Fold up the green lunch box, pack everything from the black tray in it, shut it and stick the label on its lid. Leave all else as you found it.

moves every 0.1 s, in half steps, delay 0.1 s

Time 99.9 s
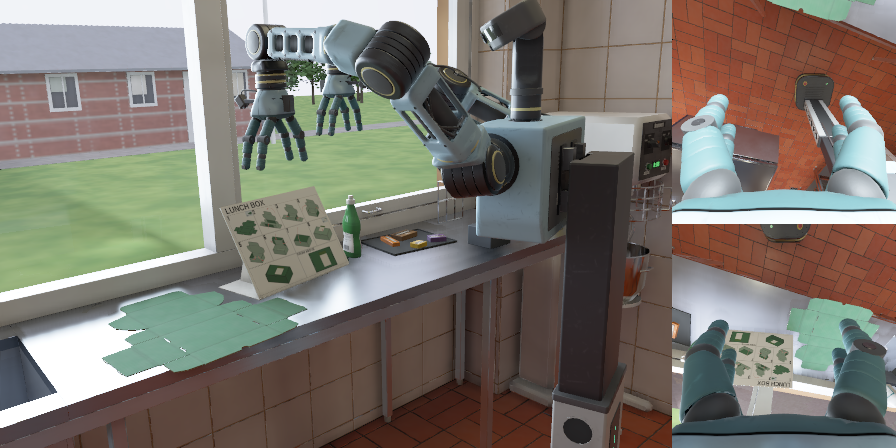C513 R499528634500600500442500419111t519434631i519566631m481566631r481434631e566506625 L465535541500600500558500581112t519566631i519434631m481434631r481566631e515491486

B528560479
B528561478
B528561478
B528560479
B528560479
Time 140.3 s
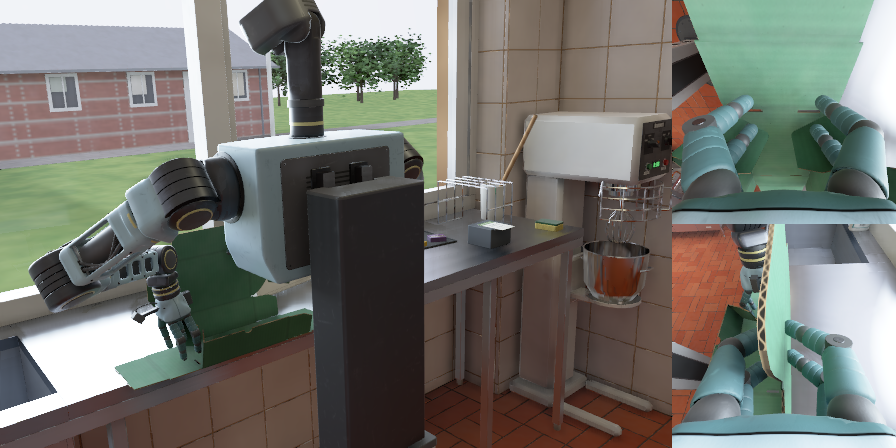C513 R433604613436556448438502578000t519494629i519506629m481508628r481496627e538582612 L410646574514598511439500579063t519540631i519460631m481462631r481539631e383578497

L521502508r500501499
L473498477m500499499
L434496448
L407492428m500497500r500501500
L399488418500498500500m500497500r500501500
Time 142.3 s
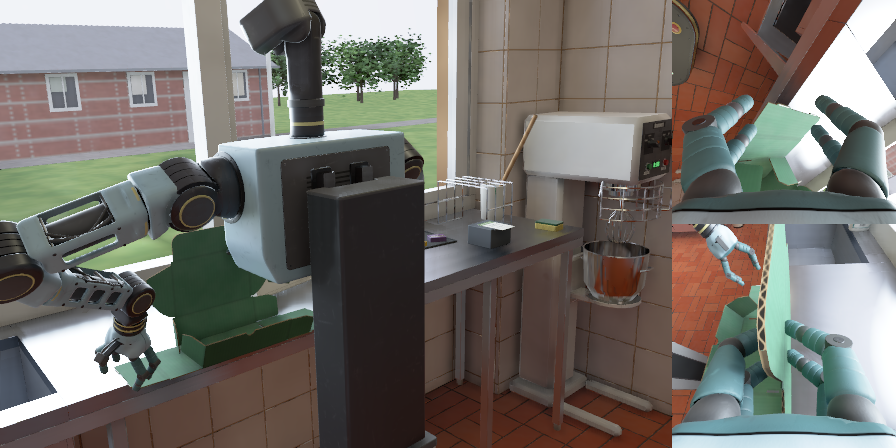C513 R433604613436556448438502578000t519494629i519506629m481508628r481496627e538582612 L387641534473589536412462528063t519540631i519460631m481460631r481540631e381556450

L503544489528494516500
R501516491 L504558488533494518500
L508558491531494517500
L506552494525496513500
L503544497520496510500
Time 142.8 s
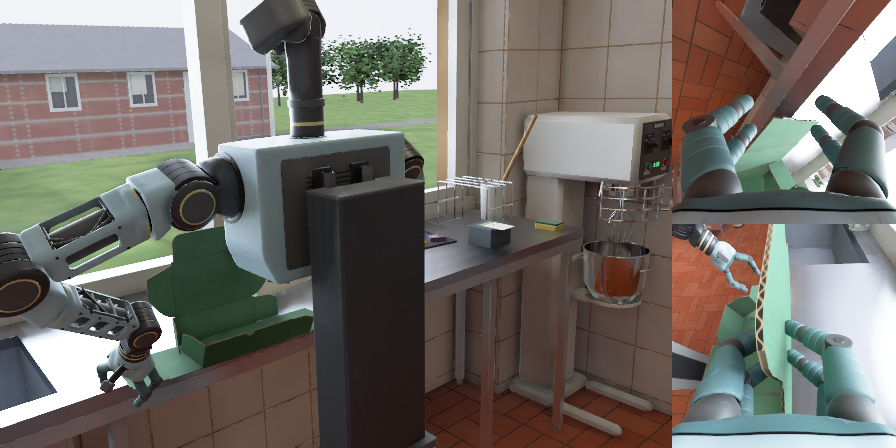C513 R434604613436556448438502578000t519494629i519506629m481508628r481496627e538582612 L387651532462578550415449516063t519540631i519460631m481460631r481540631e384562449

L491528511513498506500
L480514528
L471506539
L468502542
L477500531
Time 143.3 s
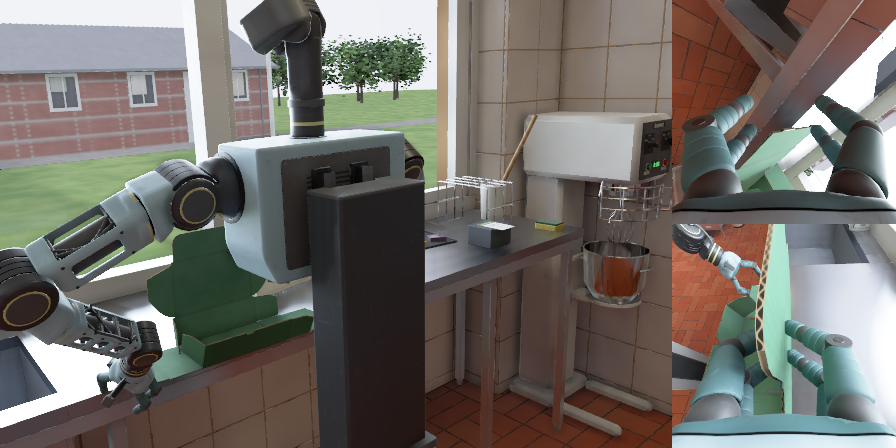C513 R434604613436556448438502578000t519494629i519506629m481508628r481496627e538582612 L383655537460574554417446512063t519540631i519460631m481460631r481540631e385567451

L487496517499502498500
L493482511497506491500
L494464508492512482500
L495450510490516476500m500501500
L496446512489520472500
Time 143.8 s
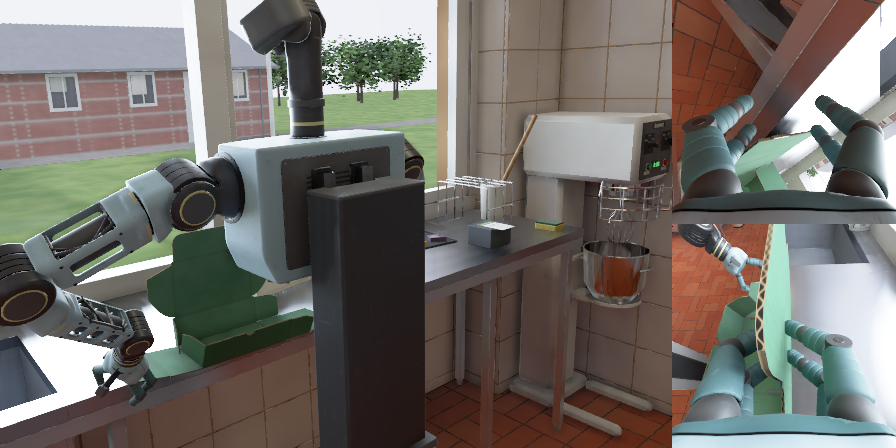C513 R434604613436556448438502578000t519494629i519506629m481508628r481496627e538582612 L382650540468579553414453519063t519540631i519460631m481459631r481540631e383562452

L503450522485526467500
L511456532484534463500
L518460541482540459500
L523464545482542458500m500502500
L529466549486544463500
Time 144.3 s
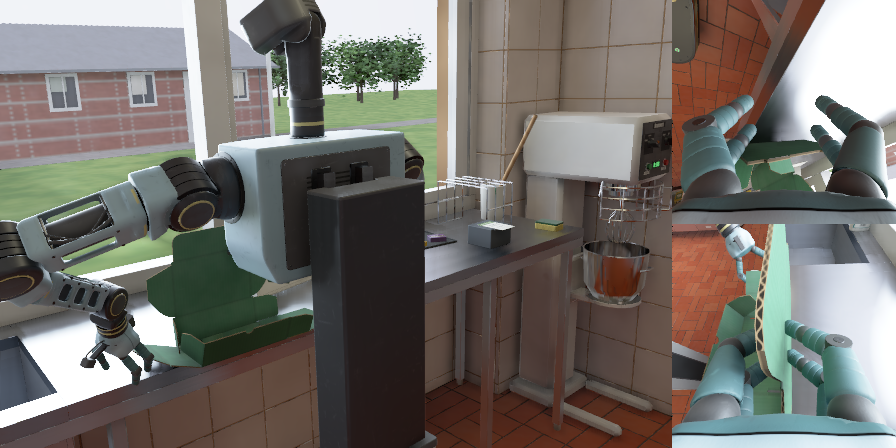C513 R434604613436556448438502578000t519494629i519506629m481508628r481496627e538582612 L384642546500589546412478543063t519540631i519460631m481459631r481540631e379556454

L536470551490548470500
L540472550494550475500
L543476547495548478500m500503500e486520559
L549478532501540485500m500503501
L553482514510532491500
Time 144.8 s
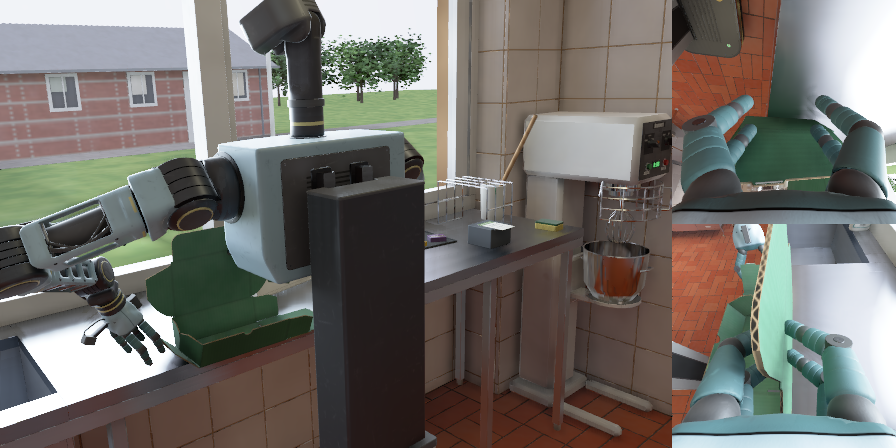C513 R434604613436556448438502578000t519494629i519506629m481508628r481496627e538582611 L393637555530589536429495570063t519540631i519460631m481461631r481540631e376560464

L558482496515526495500
L561484488521524499500
L564488496532520508500m500498500
L564492508543516515500
L550496511536510513500m500498499
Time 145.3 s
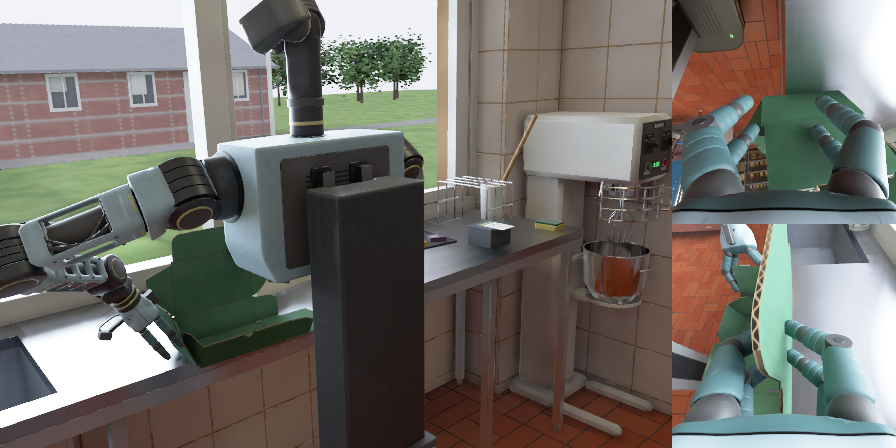C513 R434604613436556448438502578000t519494629i519506629m481508628r481496627e538582611 L405634555534582546442480579063t519540631i519460631m481462632r481540631e378559460

L530496507523506507500
Lr500499501
L503500501m500499500
hold
hold
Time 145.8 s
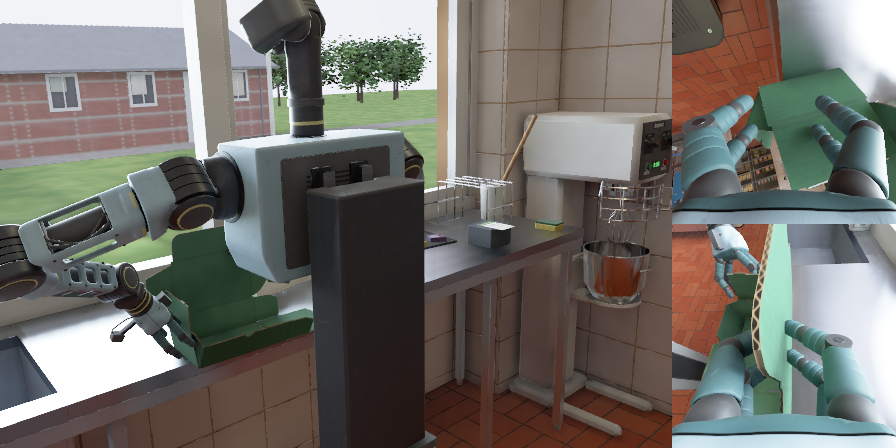C513 R434604613436556448438502578000t519494629i519506629m481508628r481496627e538582611 L408633556532578553444470578063t519540631i519460631m481460631r481540631e378559458

L504502494501500504500t500511500i500488500m500488500r500512500
L508504491503498508500t500514500i500485500m500485500r500518499
L510506486505498509500r500520499
L512506485506498511500r500516498
L512506485508498510500r500510498
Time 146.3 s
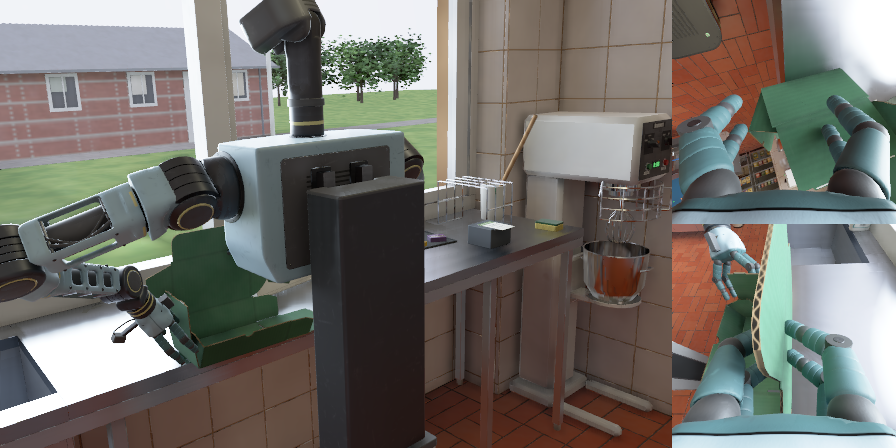C513 R434604613436556448438502578000t519494629i519506629m481508628r481496627e538582611 L409634554528578555445466576090t519553631i519447631m481447631r481558631e379558457

L514506485506494511500
L519506487504480511500r500501499
L527504493504464511500r500498500
L533502498504452511500r500495501
L532500502506446513500r500494502
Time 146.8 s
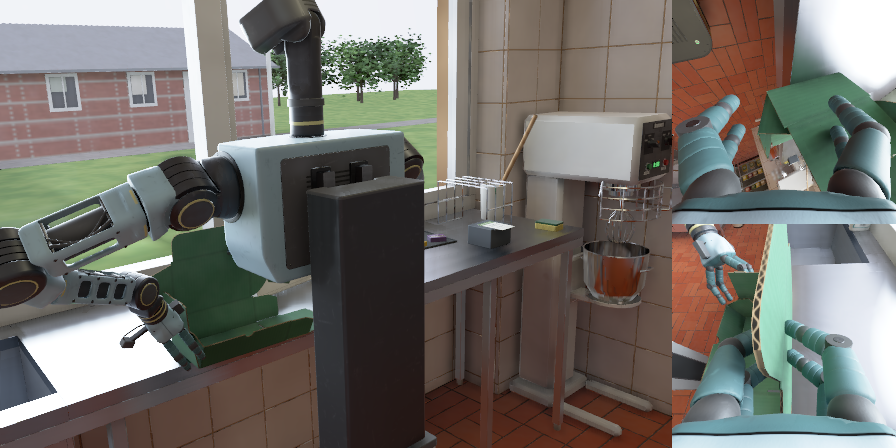C513 R434604613436556448438502578000t519494629i519506629m481508628r481496627e538582611 L413636552513579560437460566092t519554631i519446631m481446631r481563629e381561454

L530498503506444513500r500493502
L527498506506444513500r500493502
L513494515506458511500r500493501
L497492524503476509500r500494501
L485490530503490508500r500495501
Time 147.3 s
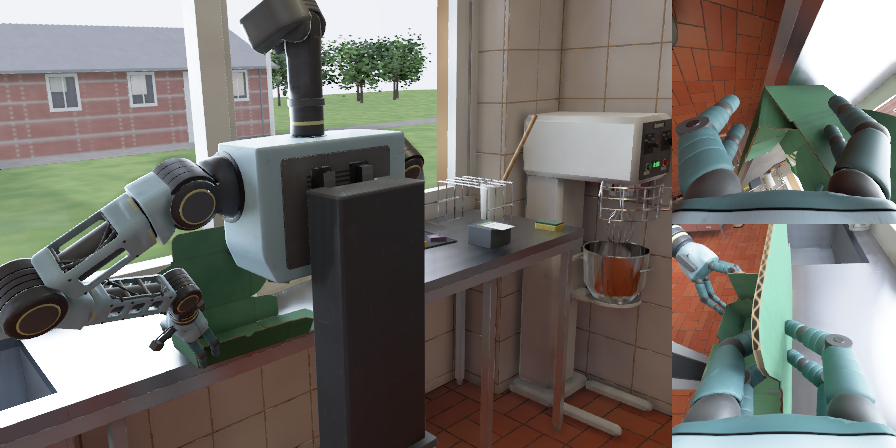C513 R434604613436556448438502578000t519494629i519506629m481508628r481496627e538582611 L417635554486576563422452541092t519554631i519446631m481445631r481554631e386573457

L480490534500498506500
L480490534500500506500
L482490535500502506500
L496492539498508507500
L512494542494516506500m500502500r500501499
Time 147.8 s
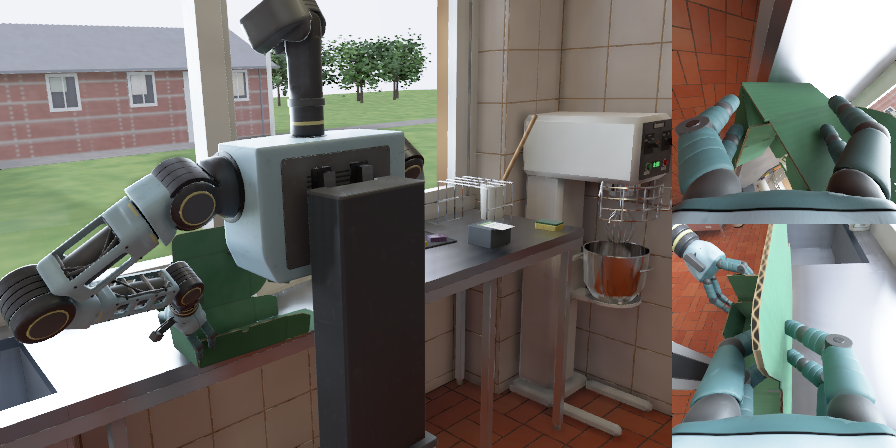C513 R434604613436556448438502578000t519494629i519506629m481508628r481496627e538582611 L414633561483576563425449541092t519554631i519446631m481444631r481552632e385576462

L518500541483522499500m500503501
L514508537472528490500r500502499
L503514528463530483500m500504501
L494520521457532478500m500505501r500501500
L487524513458530482500m500505501
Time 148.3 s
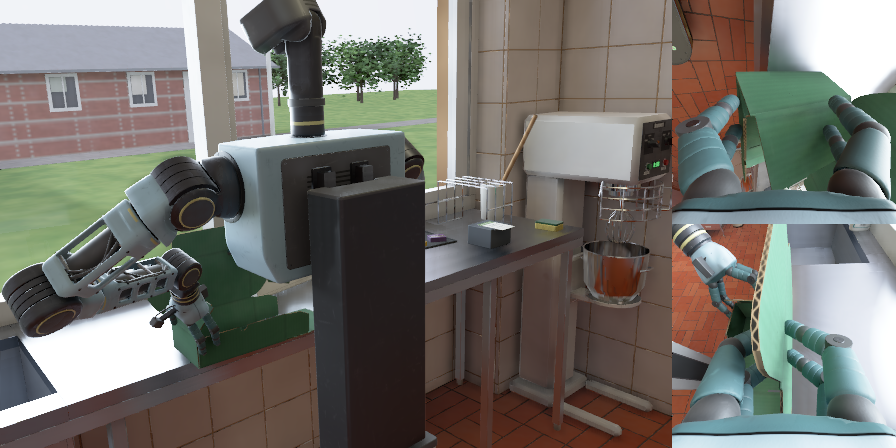C513 R434604613436556448438502578000t519494629i519506629m481508628r481496627e538582611 L416635567498587549432463563092t519554631i519445631m481443631r481556630e382577473

L484528508461528490500m500506501r500498501
L485532505464522499500
L489534504464514506500m500505501
L493536504461506511500r500498501
L495538504458500514500r500497502
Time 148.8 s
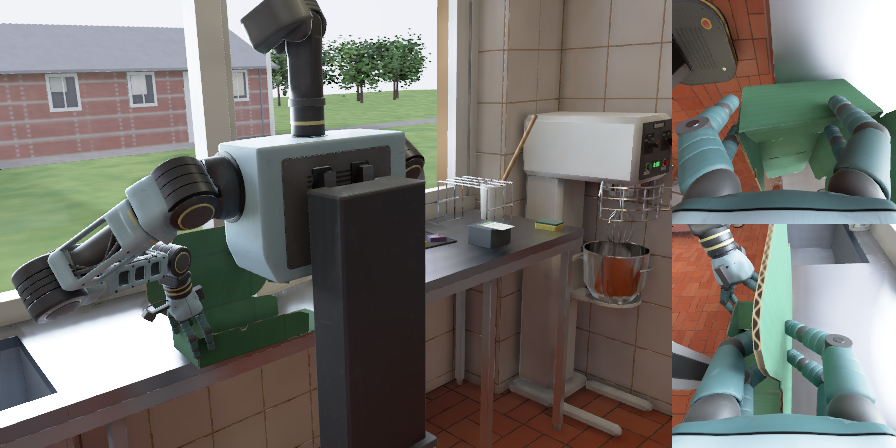C513 R434604613436556448438502578000t519494629i519506629m481508628r481496627e538582611 L414640568505596526442481579093t519554631i519445631m481445631r481558630e382577484

L497538505457496516500r500495502
L499528504455496517500m500504501r500494502
L497514497454496519500
L494500489455496523500r500495501
L493498485457498529500
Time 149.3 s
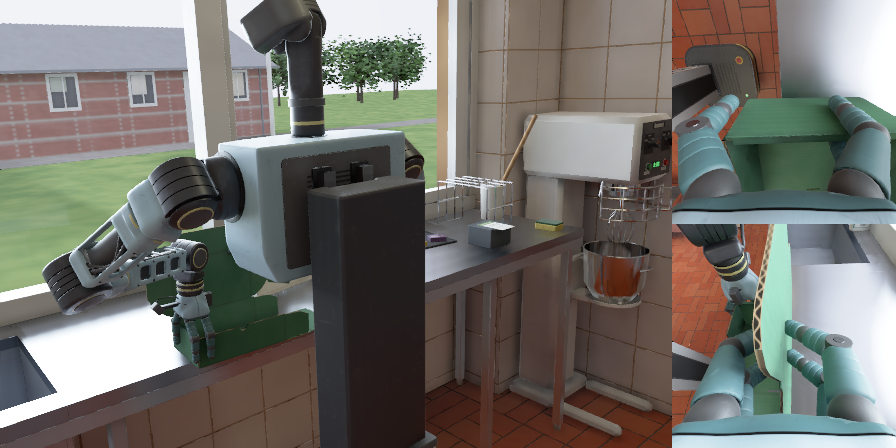C513 R434604613436556448438502578000t519494629i519506629m481508628r481496627e538582611 L414644568493600497442498582092t520554631i519445631m481447631r481557631e386580501

L489502487461498534500t498501501r500493502
L491506490466498537500
L491510492471498533500m500501500r500490503
L494512494478498524500t498500500m500500501r500489503
L496510495486498515500t499498500i500506501m500504500r500491502
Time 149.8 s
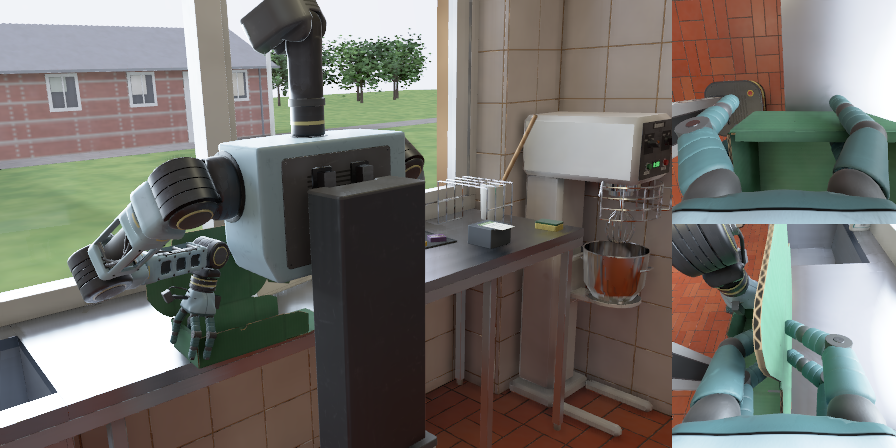C513 R434604613436556448438502578000t519494629i519506629m481508628r481496627e538582611 L413644566472594478442502581094t519555632i519445631m481448632r481556631e391580512

Lt500494501i500511502m500509501r500489502
L498510494494498502500t500495501
L500512494501498491500r500490502
L502512493510498480500t499496500i500504500m500509501r500489501
L504512492516498472500t499497500i500501500m500507501r500491501
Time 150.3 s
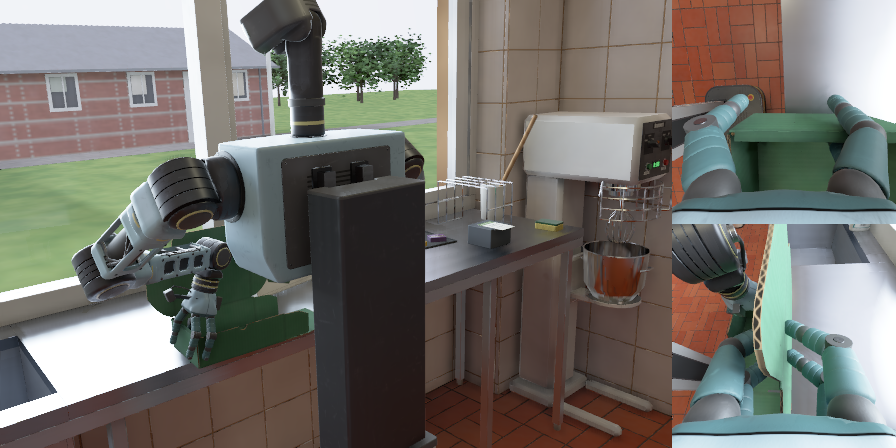C513 R434604613436556448438502578000t519494629i519506629m481508628r481496627e538582611 L413644566476595480441502581080t519552632i519456633m481451632r481551632e390580511

L504506492523498469500t500499500i500498499m500502500r500498500
L504482494534500470500t500502500i500495499m500499500r500502500
L505454496546500472500t500499500i500498499m500501499r500500499
L503430495542502474500t500501500i500495500m500496500r500503500
L496424493533502472500t500503499i500492499m500493499r500506499
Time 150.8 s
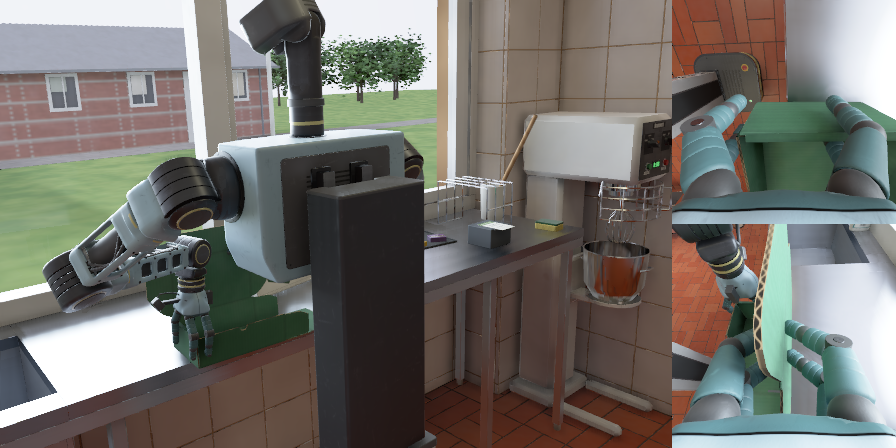C513 R433604613436556448438502578000t519494629i519506629m481508628r481496627e538582611 L414639566496600504441494581082t519551632i519453632m481452632r481548632e383578495

L483442487525502473500i500493499m500492499
L473470482518502477500m500495499
L475498483512500485500
L484516489506500492500
L494524496
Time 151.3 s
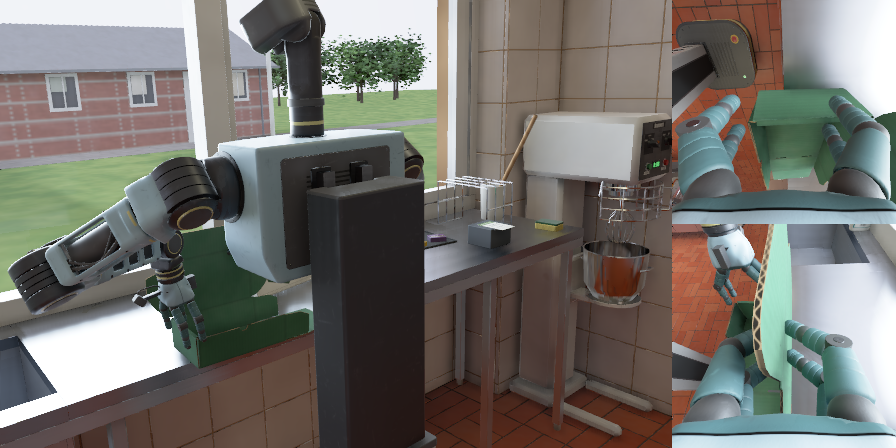C513 R434604613436556448438502578000t519494629i519506629m481508628r481496627e538582611 L411633563510598517441492581092t519555631i519446631m481446631r481554631e379573483

L497526499
hold
L498522501
hold
hold
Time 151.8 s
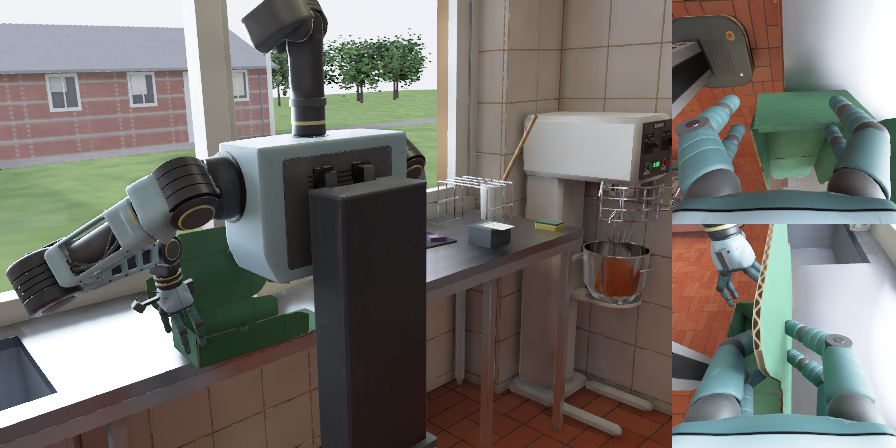C513 R434604612436556448438502578000t519494629i519506629m481508628r481496627e538582611 L411635563509598520442489580092t519555631i519446631m481446631r481556630e380574481

L494516502r500497501
Lr500497502
hold
Lr500496502
R496516501t500512494i500483491m500484492r500513493 L496510501t500487500i500512500m500513500r500485501
R496512501t500501500i500501500m500499500r500499500 L496502501
R496510501t500498500i500502500m500502500r500498500 L496492501t500488500i500512500m500513500
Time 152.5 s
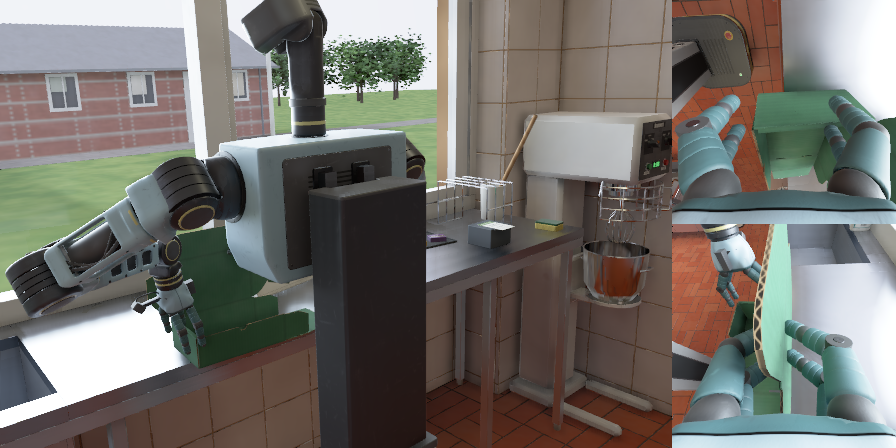C513 R434604612436556448438502578000t519493630i519506629m481508628r481495627e538582611 L411635563509598520441489580082t519549631i519450631m481450631r481555630e379574481

R497508499497500499500t500496500i500504500m500504500r500496500 L498484501t500488500i500512500m500501500r500485501
R499498496t500488500i500511500m500511501r500488501 L502476499t500488500i500512500m500499500r500485501
R503490495t500473501i500527501m500528502r500471503 L506472498496500499500t500488500i500512500r500486500
R522474510t500472501i500530501m500528502r500470503 L509472501496500499500t500488500i500512500r500487500
R550452536i500522501m500520501 L510474505494500502500t500488500i500512500r500488500
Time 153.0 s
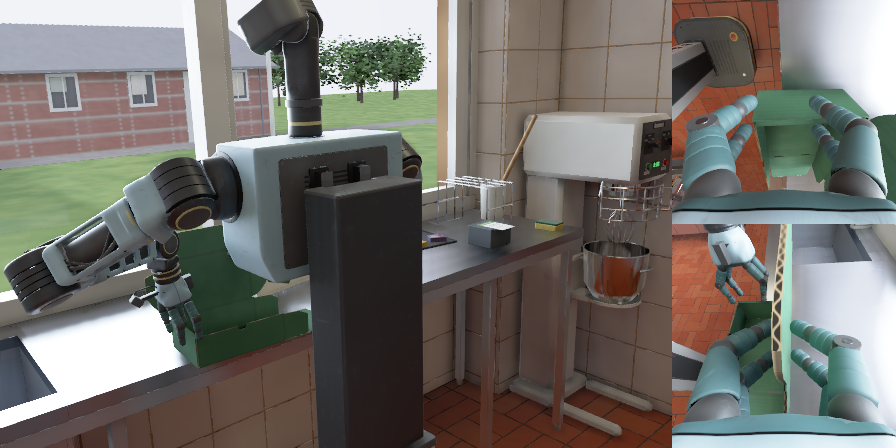C513 R434603613436556447438504578042t519470631i519528631m481530631r481472630e539582612 L411630563510598516441493581043t519529631i519469631m481454631r481536631e379573483

R579434560503496501500 L512480511494500502500t500495500i500511500r500488500
R596426574507490502500 L513484515494500502500t500495500i500505500r500488500
R598438562521476506500 L514488516494500502500t500499500i500501500m500502500r500496500
R590466538540456512500m500501500 L513490515494500502500t500492498i500510497m500514500r500492498
R578492512556438517500 L513492513494500502500t500499500i500502500m500505500r500496500
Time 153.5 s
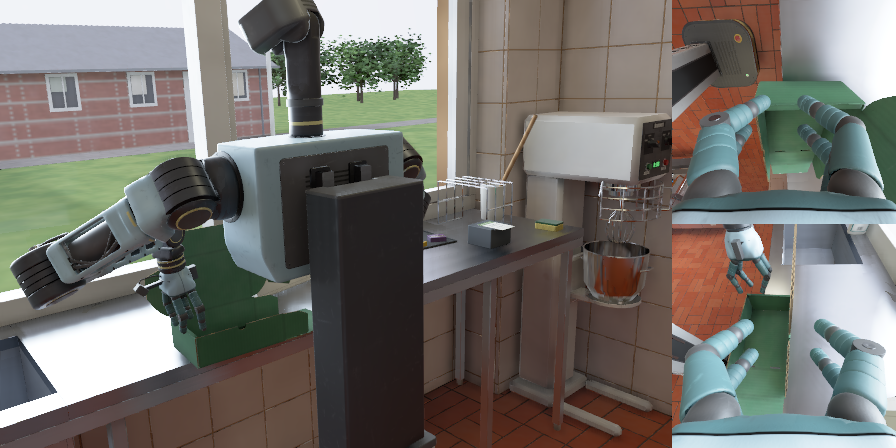C513 R450592624439558446433497574062t519461631i519539631m481539631r481461631e548574615 L413627566509599513441495581027t519521631i519478631m481454631r481523631e379573488

R568512494565428519500 L512492511494500502500m500512500
R562520490567424518500 L511494509i500498501m500512500r500499501
R561522486569424517500 L511494509496500501500m500512500
R561524486570424519500 L509496510496500501500m500512500
R563524486570424519500 L509496510496500499500t500497499i500504499m500505499r500496499
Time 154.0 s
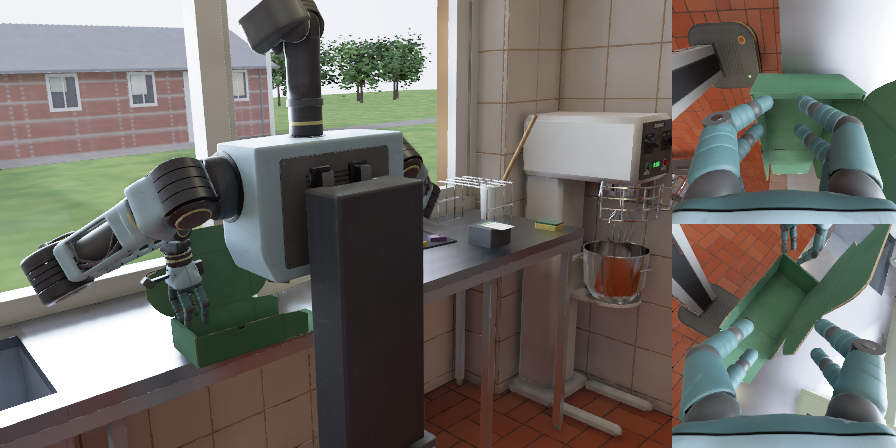C513 R464595624456575451410463523062t519461631i519540631m481539631r481461631e554570615 L415626569508599509441498581023t519520631i519481631m481471631r481520631e380574494

R563524486568424520500 L509496508496500501500t500488496i500517494m500516496r500482494
R560526484567422518500 L508496506496500501500t500501500i500499500m500505500r500501500
R551534489563420517500 L508496504t500503501r500504501
R539546498556416515500 L506498504498498501500t500507502
R523558507547410514500 L507502515m500499501
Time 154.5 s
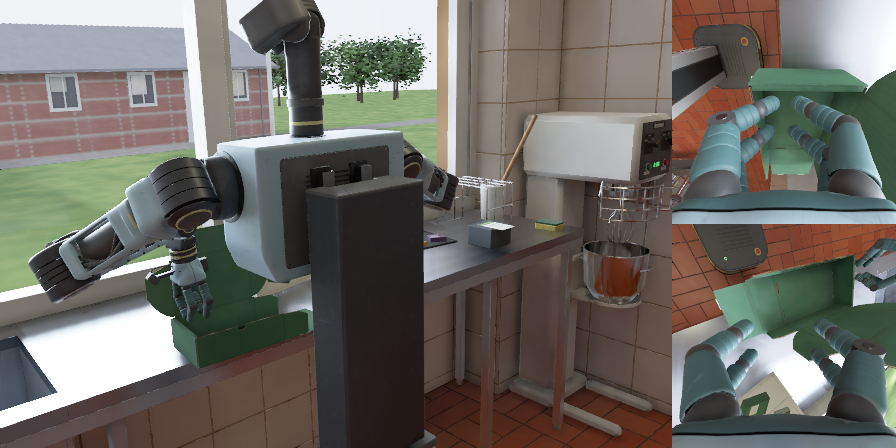C513 R476601623466589470423455454062t519461631i519540631m481539631r481461631e565565612 L417625570508600506441500581018t519518631i519483630m481481631r481516630e381574497

R511570513539406510500 L511512534
R502578518535404510500 L513526546
R500582519534402508500 L514540548
R498582520534402508500 L511552539
R500582519534402508500 L508562523
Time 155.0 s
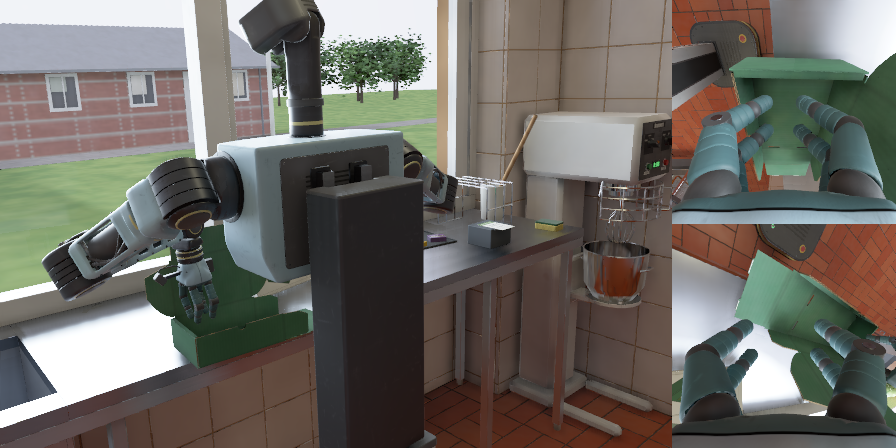C513 R478617626477594476475470408063t519461631i519540631m481539631r481461631e561570612 L419630578508600505441500581023t519520631i519480631m481480631r481519631e385576505

R499582517534404508500 L505566509
R497580518534404508500 L503568501
R499566515529422505500 L501556497
R499540509520450504500 L499534496
hold
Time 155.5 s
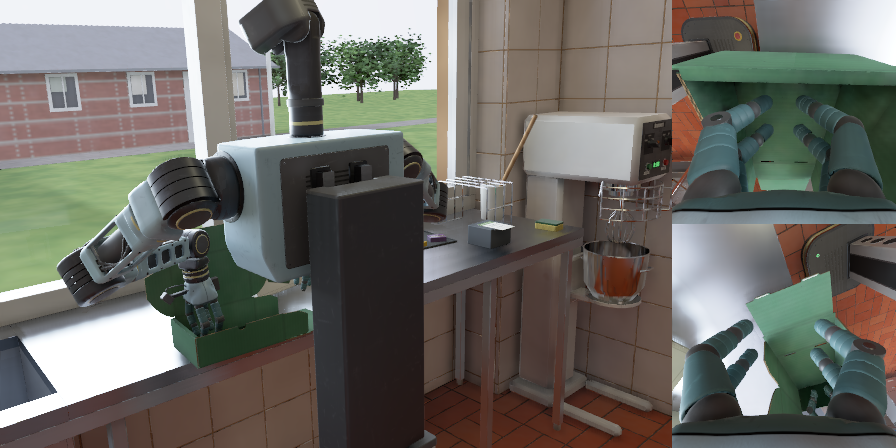C513 R478633631485598484539491408063t519461631i519540631m481539631r481461631e557574611 L420642581508600505441500580023t519520631i519480631m481480631r481519631e388580506

hold
R501500497
L501500497
R500502500502498499500 L501502497
R499516503506482500500 L501514497
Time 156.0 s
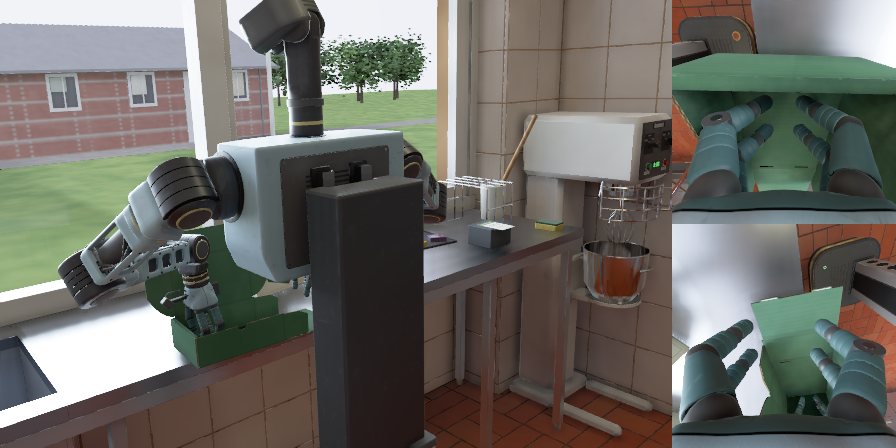C513 R478634631485598487544494410063t519461631i519540631m481539631r481461631e557574611 L420643581507600506441500580023t519520631i519480631m481480631r481519631e389580506

R500530506511466503500 L499522498
R499528504511466503500 L499522498
hold
hold
hold
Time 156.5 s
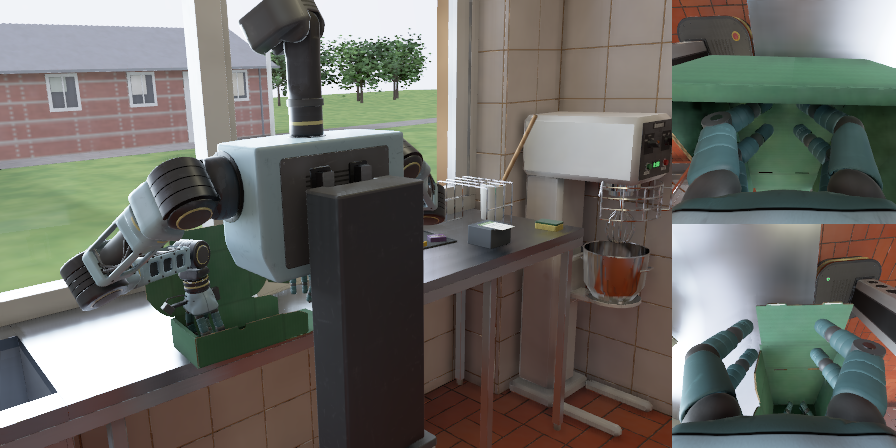C513 R478638633486599490559500419063t519461631i519540631m481539631r481461631e556575611 L420647581508600506441500581023t519520631i519480631m481480631r481519631e389581506

hold
hold
hold
L501498496
hold
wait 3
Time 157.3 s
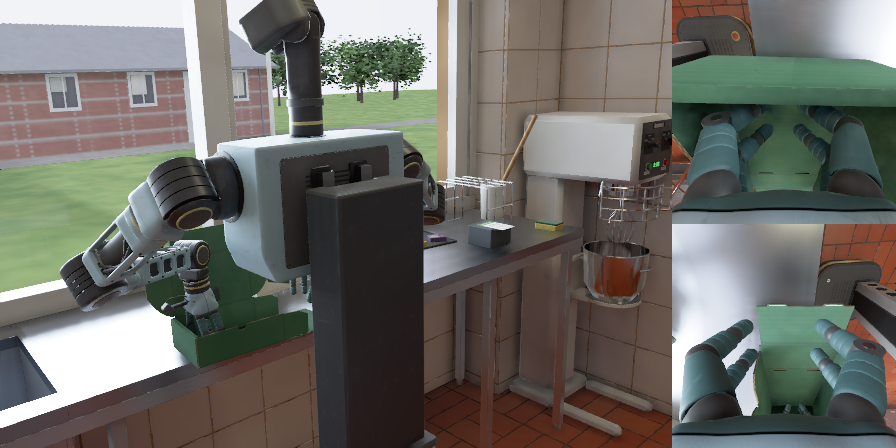C513 R478639632486599490559500419063t519461631i519540631m481539631r481461631e556575611 L420647580507600506441500580023t519520631i519480631m481480631r481519631e389581506

R483514506 L496508501500502500500
R466528511500502500500 L493520504500504500500
R455536517 L493530504
R455536517 L496532501
R462530513 L499524498
R467526509502502499500 Lt500501501i500501501
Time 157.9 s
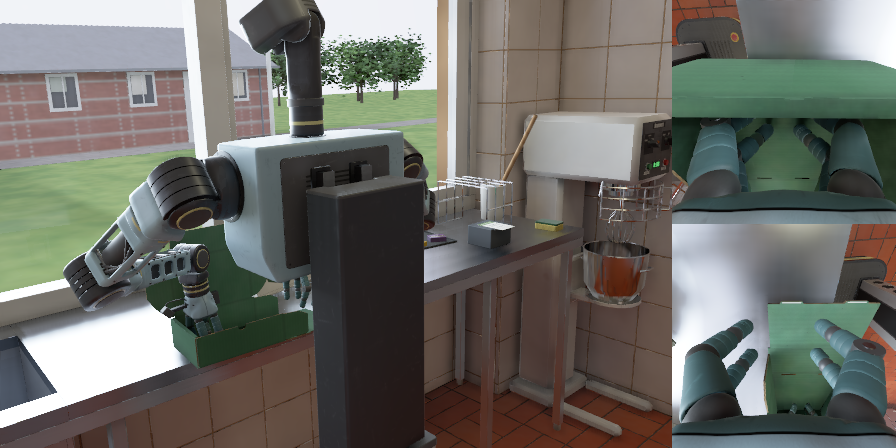C513 R471644635486599489558499419063t519461631i519540631m481539631r481461631e547579611 L419649581507600505442500581023t519519630i519480630m481480631r481519631e390582507

R463518497 L499522496t500501501i500499501m500502500r500499500
R461512483 Lt500497500i500505500m500508498r500493498
R457508472 Lt500493498i500511497m500514495r500487495
R462504466 Lt500491497i500515496m500515494r500485494
R480500460501500502500 Lt500492498i500514496m500509496r500491496
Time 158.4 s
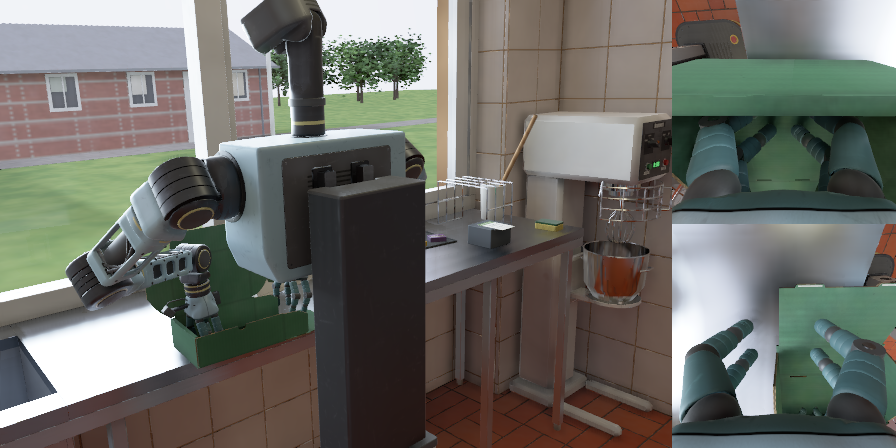C513 R464648633487599490558500418063t519461631i519540631m481539631r481461631e540582611 L419650581506600505442500582021t519518630i519480629m481489629r481511628e391582508

R504498454 Lt500496500i500509499m500502500r500498500
R523498448 Lt500501502i500500501m500496502r500504502
R531496446 Lt500504503i500496503m500494503r500506503
R524494444 L503516491t500505503i500494503m500493502r500507502
R512492446 L501516491499500496500t500506503i500493503m500494502r500506502
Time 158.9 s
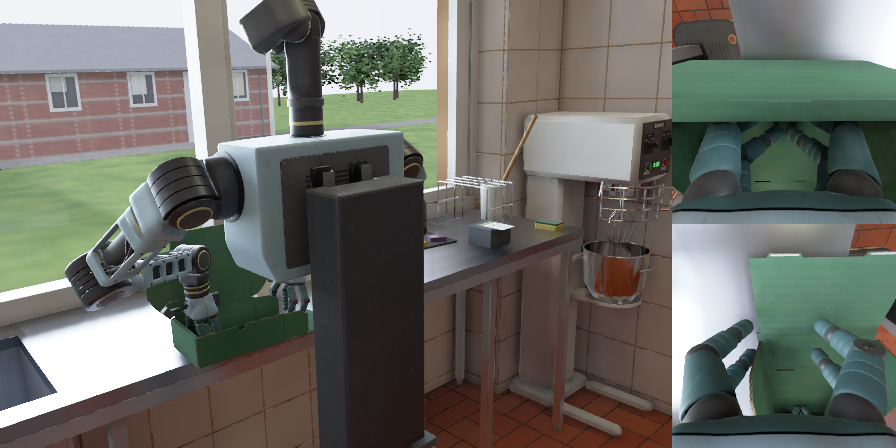C513 R465648624486599491558501418063t519461631i519540631m481539631r481460631e547582609 L418650582506600506442499582004t519512627i519491627m481489629r481510628e391582507

R503490444 Li500492503m500495501r500505501
R498490444r500501501 Lt500506503i500491503r500504501
R481490437 Lm500497501r500503501
R463490432r500502501 Li500491504m500497501
R447492442 Lr500502501
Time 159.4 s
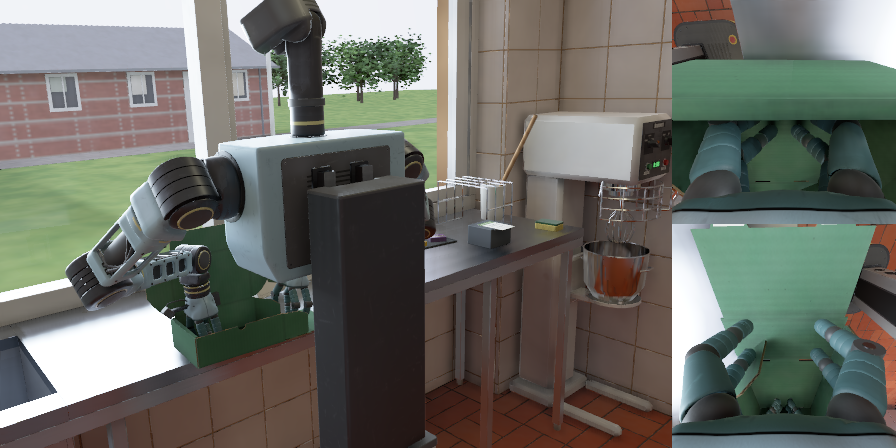C513 R465646612486599490558500418063t519461631i519540631m481539631r481459631e547584608 L419650582506600505442499582006t519512627i519490627m481485630r481517630e391582507

R450496457r500502500 Lm500497501
R493500492r500502500
R544502519 Lt500506503
R588504536
R605504537
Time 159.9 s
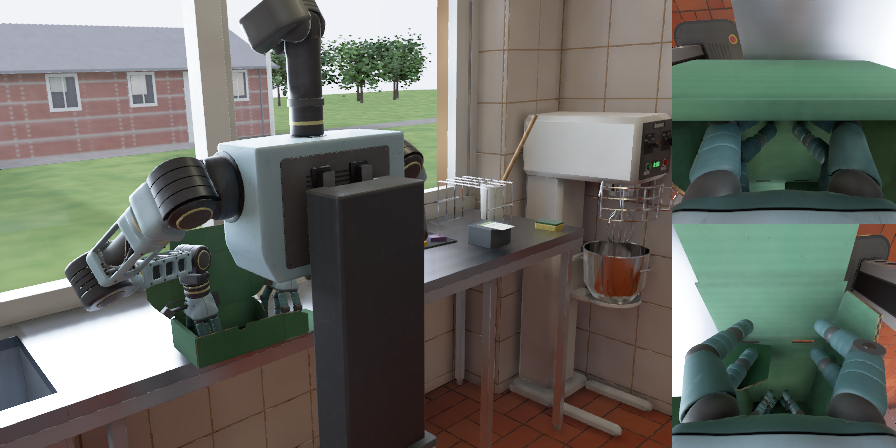C513 R464646608486599490558500418063t519461631i519540631m481539631r481461632e549584607 L419650582506600505442499582006t519513628i519490627m481484630r481517631e391582508

R611504522r500500499 Li500491503
R606504503m500501500
R589506477
R561506455r500499500
R508506449
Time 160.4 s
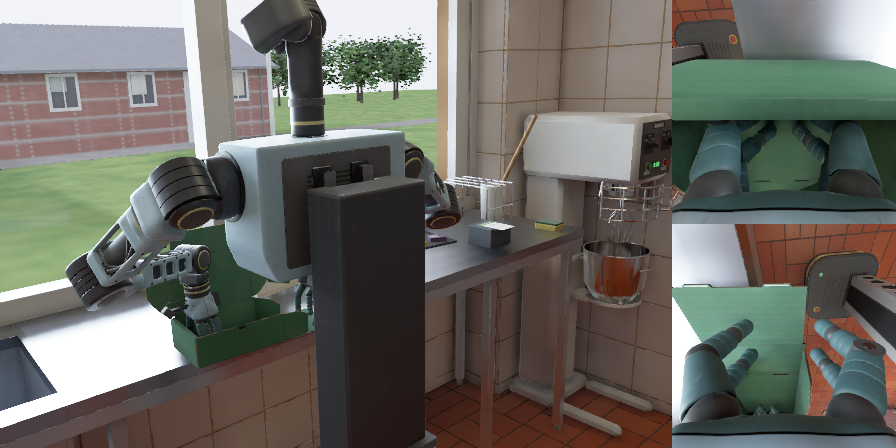C513 R485647610485598491558501418063t519461631i519540631m481540631r481461631e567573606 L419650582506600505442499582007t519513628i519490627m481484630r481518631e391582507

R462508454
R438504485 L500518494t500506503
R441502518
R449498542
R453498549
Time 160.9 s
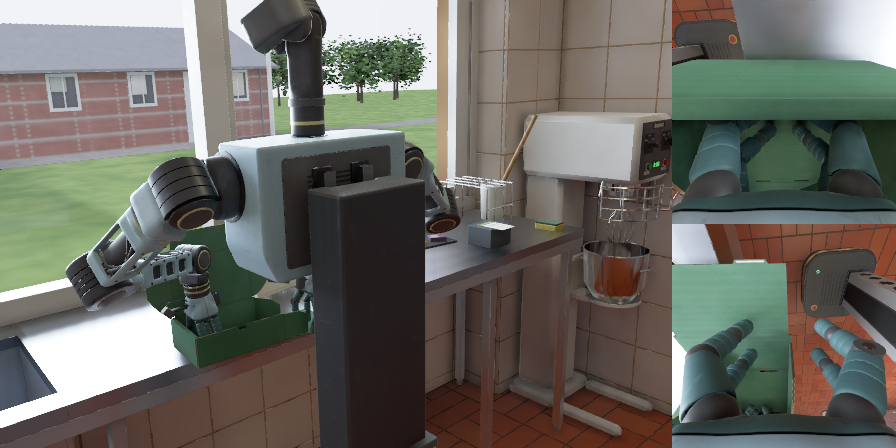C513 R478648606486599490558500418063t519461631i519540631m481540631r481460631e559579606 L419650582506600505442499582008t519513628i519489627m481483630r481518631e391582508

R453494543
R449492531
R449488523
R446488516m500498500
R437488500
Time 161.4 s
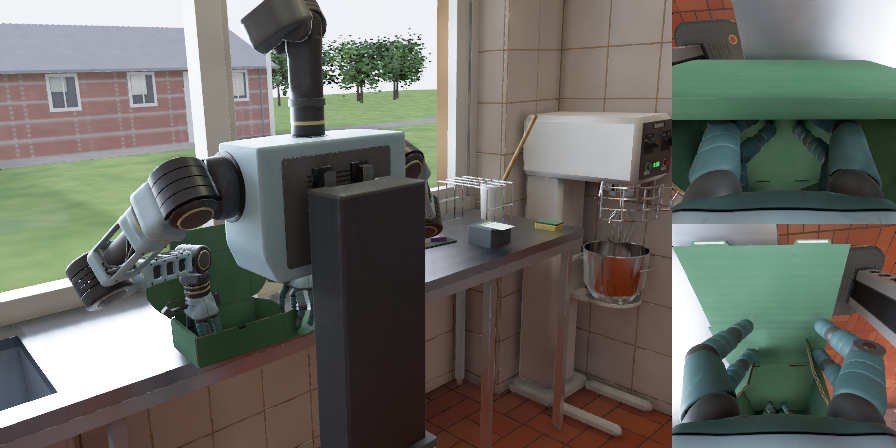C513 R469647614486598490558500418063t519461631i519540631m481542631r481460631e550582608 L419650582506600505442499582008t519513628i519489627m481483630r481518631e391582508

R428490480m500497500
R428496461
R432500447
R439504442
R443506441
